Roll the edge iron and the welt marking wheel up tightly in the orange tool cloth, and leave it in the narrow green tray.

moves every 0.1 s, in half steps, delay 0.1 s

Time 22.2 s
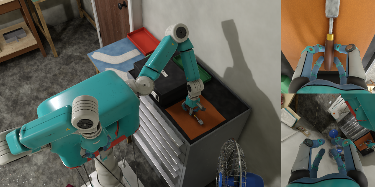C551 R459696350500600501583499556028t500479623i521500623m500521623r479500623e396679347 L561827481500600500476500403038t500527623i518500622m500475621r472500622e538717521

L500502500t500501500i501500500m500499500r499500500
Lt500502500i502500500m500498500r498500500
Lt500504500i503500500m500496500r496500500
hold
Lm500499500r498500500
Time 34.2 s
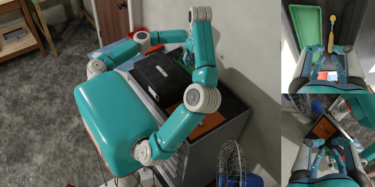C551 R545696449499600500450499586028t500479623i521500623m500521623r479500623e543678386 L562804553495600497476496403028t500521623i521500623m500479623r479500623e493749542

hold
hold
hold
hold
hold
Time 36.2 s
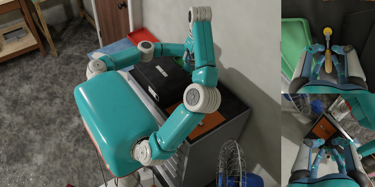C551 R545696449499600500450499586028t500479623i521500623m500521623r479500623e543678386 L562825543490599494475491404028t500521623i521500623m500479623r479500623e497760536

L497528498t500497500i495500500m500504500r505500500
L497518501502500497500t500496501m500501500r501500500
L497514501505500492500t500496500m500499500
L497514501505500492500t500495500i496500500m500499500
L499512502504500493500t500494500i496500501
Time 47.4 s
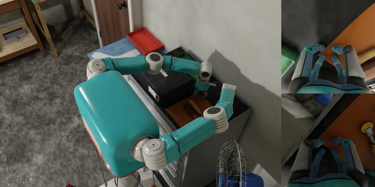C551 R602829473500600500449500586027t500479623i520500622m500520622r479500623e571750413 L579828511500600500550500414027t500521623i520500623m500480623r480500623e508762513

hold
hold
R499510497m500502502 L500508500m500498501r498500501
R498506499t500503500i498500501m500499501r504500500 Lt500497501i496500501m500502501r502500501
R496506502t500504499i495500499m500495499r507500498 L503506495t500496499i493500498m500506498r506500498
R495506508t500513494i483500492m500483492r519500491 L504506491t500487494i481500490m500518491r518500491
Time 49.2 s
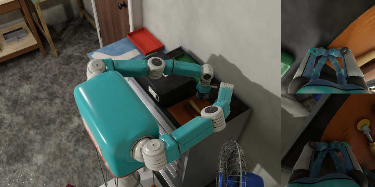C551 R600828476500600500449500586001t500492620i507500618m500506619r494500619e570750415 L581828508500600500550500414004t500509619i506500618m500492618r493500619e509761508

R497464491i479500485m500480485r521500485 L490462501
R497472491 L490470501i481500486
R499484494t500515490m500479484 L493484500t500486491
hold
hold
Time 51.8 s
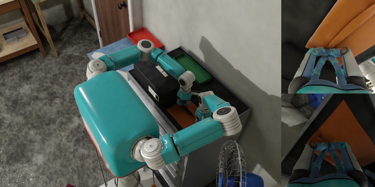C551 R571823458500600500449500586000t500492620i506500619m500506619r494500619e576729398 L551823492500600500550500414004t500509619i506500618m500492619r493500619e496757538

hold
hold
R498498499
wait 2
R496498499 L497496498
Rt500511492i483500488m500483487r517500487 L496496495t500489493i485500489m500517489r517500488
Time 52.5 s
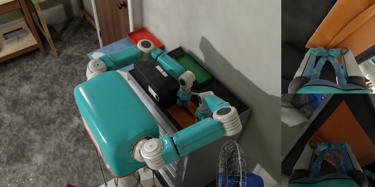C551 R571823458500600500449500586000t500492620i506500619m500506619r494500619e576730398 L551823492500600500550500414004t500509619i506500618m500492619r493500619e496757538

R493498500t500500499i496500498m500497497r504500497 L494498494t500499499i498500498m500504498r504500497
R488500497t500490503i511500503m500511503r489500503 L492500490t500509503i511500504m500490504r490500503
R478506490t500487503i514500504m500515504r486500504 L481508485t500511503i514500505m500487504r487500504
R470510483t500487503i516500504m500515504r484500504 L470512483t500511503i515500505m500486504r485500504
R468500476t500494501i509500502m500509502r491500502 L466500483t500506502i509500503m500492503r492500503
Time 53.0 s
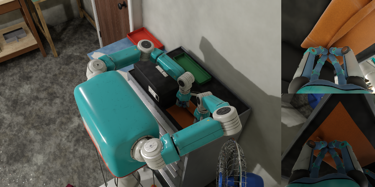C551 R568825457500600500449500586019t500483622i515500622m500515622r485500621e576729398 L548824489500600500550500414020t500518622i515500622m500484622r484500622e495758538

R469488470i503500501m500503501r493500502e498476489 L463484483t500502501i504500501m500497501r497500501
R466474464 L455472480
R459464457r500500501 L448466478t500499500
R463468462r501500500 L452468478
R473476473 L466476483
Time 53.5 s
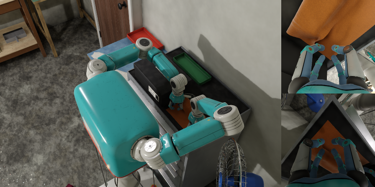C551 R558819447500600500449500586029t500479623i521500623m500521623r478500624e576721392 L536818484501600500550500414029t500521623i521500623m500479623r479500623e493755542

R485488486 L484488492
L494494498
hold
hold
R496518495 L492520495
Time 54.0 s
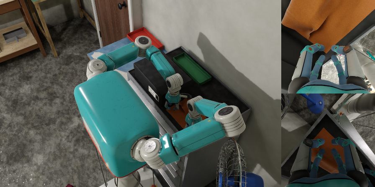C551 R556818445500600500449500586029t500479623i521500623m500521623r479500623e576720391 L534817483500600500550500414028t500521623i521500623m500479623r479500623e493754542

R493540493 L487540491
R493544493e502524518 L487542491
R496534495 L492534495
R498526496 L492528497
R496522499t500504500i496500500m500496500r504500500 L497522498t500496500i496500500m500504500r504500500
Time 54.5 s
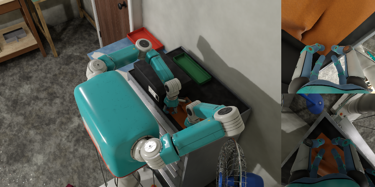C551 R555827444500600500449500586028t500479623i521500623m500521623r479500623e576726394 L531826481500600500550500414028t500521623i521500623m500479623r479500623e493760541

R495512504t500503499i495500498m500495498r505500498 L502512494t500494498i492500497m500508497r508500497
R494508506t500510495i485500493m500485493r515500493 L504506491t500497500i497500500m500503500r504500500
R495508508t500517491i475500485m500476486r525500485 L505504489t500494497i491500496m500509496r510500496
R493506510t500517491i475500484m500475484r525500484 L505502489t500489495i484500492m500516492r517500491
R493500510t500511494i484500490m500483489r516500490 L505502489t500487493i480500489m500519489r520500488
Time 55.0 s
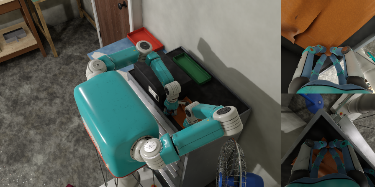C551 R554829445500600500449500586006t500489618i506500617m500508618r493500617e576727397 L532829479500600500550500414013t500513621i514500621m500487621r487500621e494761539

R494500506t500510495i488500492m500485491r514500492 L503500492t500492497i488500494m500511494r511500494
Rt500508496i490500494m500487493r512500493 L501498496t500497499i495500498m500503499r504500498
Rt500507497i492500496m500489494r510500495 Lt500499500i498500500m500499501r501500500
Rt500509496i489500494m500487492r513500493 Lt500498500i496500499m500501501r503500499
Rt500513493i484500489m500481487r518500488 Lt500491495i487500492m500510494r513500492
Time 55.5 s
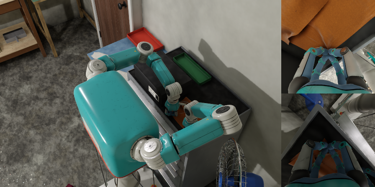C551 R554829447500600500449500586005t500489619i506500617m500508619r493500619e576727398 L533829478500600500550500414003t500510620i509500619m500494618r492500619e495762538

R498500499t500514492i483500488m500480486r519500486 L500498500t500485491i479500485m500519487r521500485
R498488499i482500487m500479485 L500488500t500484490i478500484m500519486r522500484
R498476499t500514491r520500485 L499474502
R503468499t500515491 L499466504
R507466497 L500466507
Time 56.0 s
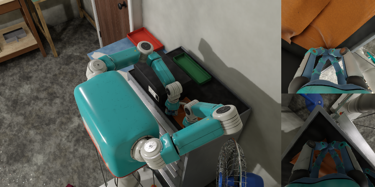C551 R554826447500600500449500586005t500489620i506500618m500508619r493500619e576725396 L533825479500600500550500414000t500509620i507500619m500496618r493500619e495759539

R505478496 L501478506
hold
Ri481500487
hold
hold
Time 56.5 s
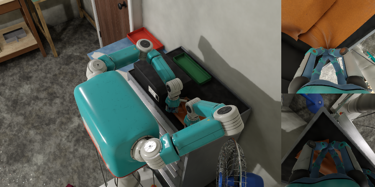C551 R555823446500600500449500586005t500490620i505500618m500508619r493500619e576724394 L534822480500600500550500414000t500509620i507500619m500496618r493500619e494758540

R500494500m500478484r521500485 L500494500
R512480508i481500486 L512482508
R527466517t500516490 L527466517
R538456522r521500484e495482492 L540456523
R546454525 L546454528
R551460528 L551460531
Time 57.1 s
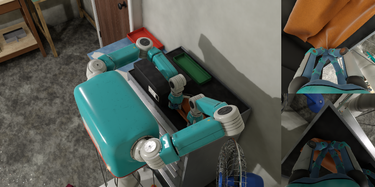C551 R563815451500600500449500586004t500490620i505500618m500507619r493500619e575720393 L541815484500600500551500414000t500509620i507500619m500496618r493500619e495753540

R556470532 L557470533
R559484534 L559484534
R558496536 L561496535
R556512534e501530527 L558512536
R552526529e499532531 L553526532
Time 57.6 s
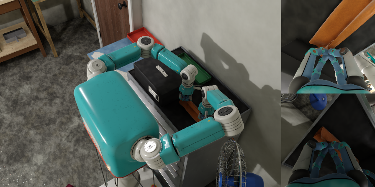C551 R577812459499600500449500586004t500490620i505500618m500507619r493500619e576726396 L556811493500600500550500414000t500509620i507500619m500496618r494500619e498752535

R541532522e500536526 L540532523
R528534516 L527534517
R517530511 L518532512
R512528508 L513528509
R510528507 L511526505
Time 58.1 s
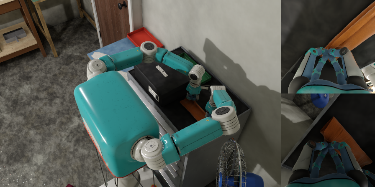C551 R586821465500600500449500586004t500490620i505500618m500507620r493500619e576735401 L565820498500600500550500414000t500509620i507500619m500496618r494500619e501757530

R509524504 L511524505
R503514502 L505516503
R500502500
hold
hold
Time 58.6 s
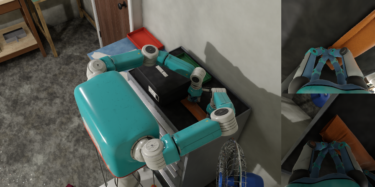C551 R587826466500600500449500586004t500490620i505500618m500507620r493500619e576738403 L567825499500600500550500414000t500509620i507500619m500496618r494500619e502759529

R500496500 L501496498
R501496503t500510494i488500492m500485490r514500490 L504496498t500490494i486500491m500511493r514500491
R501498506t500499499i503500500m500500499r499500499 L504498498t500502500i501500500m500496501r499500500
R503500507t500491502i514500504m500512503r488500503 L507500500t500511503i512500504m500485505r487500504
R512504510t500489503i516500505m500514504r486500504 L517502506t500512503i514500504m500483505r485500504
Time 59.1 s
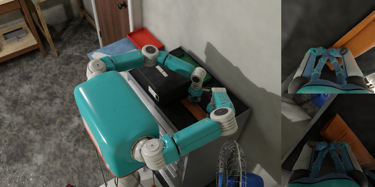C551 R588826467500600500449500586009t500488620i508500618m500510620r491500619e576739403 L568825499500600500550500414006t500512621i510500620m500492619r491500620e502759527

R521504511i514500505m500513503 L524500511i511500503m500488504r488500503
R519494503t500496502i507500503m500506502r493500502 L519480503t500511501i513500501m500486502r486500501
R512478493i502500501 L511458490t500517500i518500500m500482501r482500500
R509462482t500501500 L501446479500504500500t500523500i524500500m500476500r477500500
R510454473e506464476 L497450472500510500500t500526500i528500500m500472500r473500500
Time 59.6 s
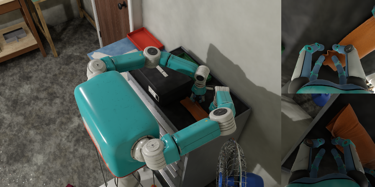C551 R592824467500600500449500586029t500479624i521500623m500521623r479500623e576739403 L573820500500600500550500414046t500531623i529500623m500471623r471500623e505756523

R514452468 L495466475500520500500t500524500i526500500m500473500r474500500
R516454465500498500500 L493480478500528500500
R516462460500490500500 L490490479500534500500m500490499
R515468459498482499500 L488492478500534500500
R514474457498478499500 L485494479500534500500
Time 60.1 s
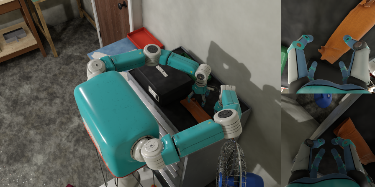C551 R597813458500600500445500583028t500480623i521500623m500521623r479500623e578731393 L571814493500600500529500404103t500558624i558500623m500442623r442500623e505753523

R514478457499478502500 L484496477500534500500
R513480454499478502500 L485496476500534500500
R515480452500478500500e504484457 L486496474500534500500
R515480455500478500500 L485496476500534500500
R513480458500480500500 L485496479500534500500
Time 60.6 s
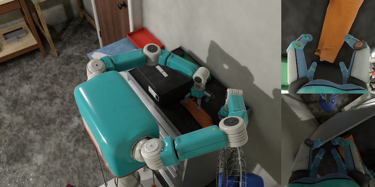C551 R602808445500600500428500569028t500480623i521500623m500521623r479500623e580727382 L567814486500600500494500400103t500558623i558500623m500442623r442500623e505753523

R510484466500484500500 L487496480500532500500
R508488474500488500500 L489496481500528500500
R502492487 L492496487500516500500
L496496495
hold
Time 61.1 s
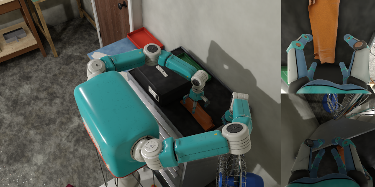C551 R603805440500600500421500562028t500480623i521500623m500521623r479500623e580726376 L565813483500600500475500403104t500558623i558500623m500442623r442500623e505753523

hold
L502514501
L505532503500502500500
L505542503
L506540502
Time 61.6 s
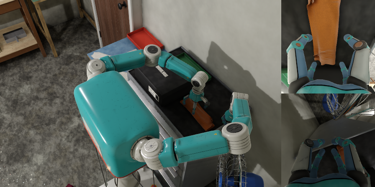C551 R603805440500600500422500562028t500480623i521500623m500521623r479500623e580726376 L566819484499600500474500403104t500558623i558500623m500442623r442500623e505756522

L502534501
L500530500t500495500i496500500m500505500r504500500
R498496499 L498526499t500494500i495500500m500506500
L498522499r505500500
Li495500500m500506500r505500500
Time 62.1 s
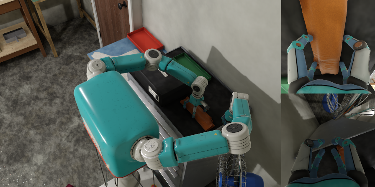C551 R603805440500600500422500562028t500480623i521500623m500521623r479500623e580726376 L567828484500600500474500403094t500553623i554500623m500446623r445500623e506761520

L498502499i495500500m500506500r505500500
Li495500500r505500500
L497502501500500500500t500498500i495500500m500506501r505500500
Lt500497500i494500500m500506501r505500500
Li494500500r505500500
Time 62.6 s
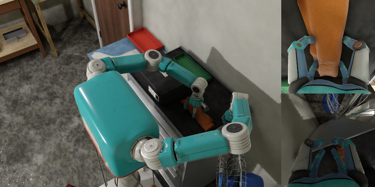C551 R603805440500600500422500562028t500480623i521500623m500521623r479500623e580726376 L567828484501600500474501403088t500551623i549500623m500450623r450500623e506761520

Lt500497500i494500500m500506500r505500500
Lt500497500i495500500r505500500
Lt500497500i495500500r505500500
Lt500497499i495500500m500505500r505500500
Lt500497499i495500500m500505500r505500500
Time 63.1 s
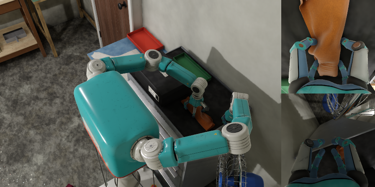C551 R603805440500600500422500562028t500480623i521500623m500521623r479500623e580726376 L567828484500600501474501403079t500546623i542500623m500454623r453500623e506761520

Lt500495500i495500500r501500500
Lt500495500i495500500m500505500
Lt500495500i495500500
Lt500495500
Lt500501500i496500500m500501500
Li495500500
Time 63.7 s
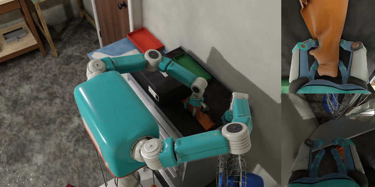C551 R603805440500600500422500562028t500480623i521500623m500521623r479500623e580726376 L567828484500600500474501403074t500542623i538500623m500455623r453500623e506761520

hold
Lr501500500
hold
Li496500500
Lt500499500i499500500
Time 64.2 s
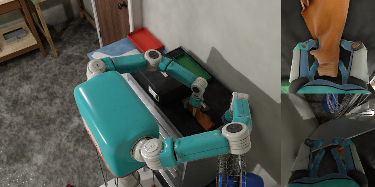C551 R603805440500600500422500562028t500480623i521500623m500521623r479500623e580726376 L567828484501600500474500403076t500544623i537500623m500455623r453500623e506761520

Lt500495500i493500499m500508500r508500500
Lt500490499i487500498m500514499r514500499
Lt500488498i483500496m500518498r518500498
Lt500488498m500518498r519500498
Lt500489498i484500496m500516497r517500497
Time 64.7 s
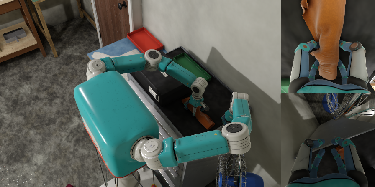C551 R603805440500600500422500562028t500480623i521500623m500521623r479500623e580726376 L567828484500600500474500403053t500534622i526500621m500467621r464500622e506761520

Lt500490498i488500497m500512498r514500497
Lt500491498i488500497m500510498r512500497
Lt500491499m500509499r510500498
Lt500492499i490500497m500509498r509500498
Lt500493499i490500497m500509498r508500498
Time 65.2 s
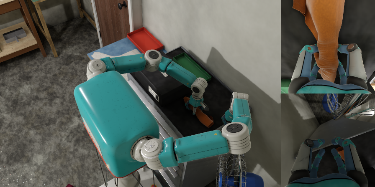C551 R603805440500600500422500562028t500480623i521500623m500521623r479500623e580726376 L567829484500600500474500403037t500526621i519500620m500476620r475500620e505761520

Lt500493499m500509498r508500499
Lt500492498i490500497m500508498r507500499
R498498499 Lt500492498i490500497m500506498r506500499
Lm500507498
Li489500496r505500498
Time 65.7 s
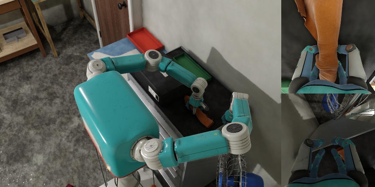C551 R603805440500600500422500562028t500480623i521500623m500521623r479500623e580726376 L567829484500600500474500403030t500523621i516500620m500481620r480500620e505761520

L500496500i490500497m500506499r504500499
L502482501i491500497m500504499r503500499
L505464503t500494499i492500498r502500500
L511452505t500497500i495500499m500500501r498500501
L518452509501500498500t500498501i497500500m500498502r496500502
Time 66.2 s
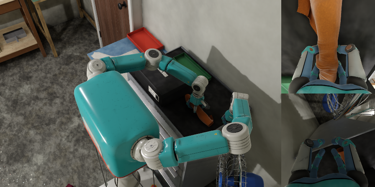C551 R603805440500600500422500562028t500480623i521500623m500521623r479500623e580726376 L568823485500600500474500403030t500524622i517500622m500480621r480500620e506758520

L539456521504498493500m500498501r497500501
L562464533507498486500t500496499i495500499m500501500r499500501
L576468548509498482500t500495498i493500498m500502499r502500500
L576472559512496482500t500494498i492500497m500503499r504500499
L555478577509496487500t500494498i492500497m500504499
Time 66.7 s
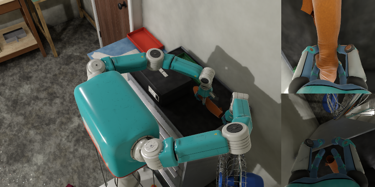C551 R604805440500600500422500562028t500480623i521500623m500521623r479500623e580726376 L586814497512599508477510403032t500524623i517500623m500479622r477500622e509753512

L529484595t500494498i491500496m500505498r505500498
L503490605r504500499
L487494608500500500500i492500497
L476496606
L468498603501500498500m500503499
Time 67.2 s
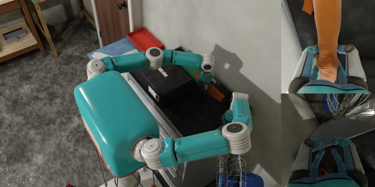C551 R604805440500600500422500562028t500480623i521500623m500521623r479500623e580726376 L586813526513599508478511403030t500524623i517500622m500480621r478500621e507753520

L462500599502500497500
L457498599503500495500
L454498599504500493500
L453498598504500493500
L454500596504500493500
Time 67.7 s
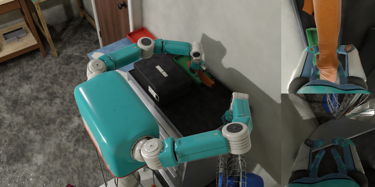C551 R603805440500600500422500562028t500480623i521500623m500521623r479500623e580726376 L576814550518598511478515404030t500524623i517500622m500480621r478500621e494753541

L455500595504500493500
L462498580503500495500
L471498560503500495500
L484496532
L492496512
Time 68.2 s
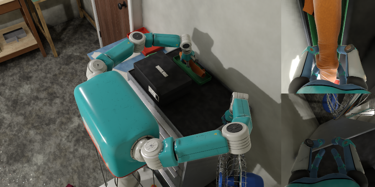C551 R603805440500600500422500562028t500480623i521500623m500521623r479500623e580726376 L567814569523596514479519404030t500524623i517500622m500480621r478500621e484753551

hold
hold
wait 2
L494508501499500502500
L492522505497500505500
L497528508
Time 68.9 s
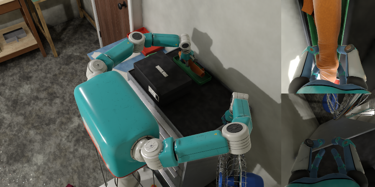C551 R603805440500600500422500562028t500480623i521500623m500521623r479500623e580726376 L567818570520597513479517404030t500524623i517500622m500480621r478500621e484755550

L507522507
L512518508
L512516508
L512516508
L510516507
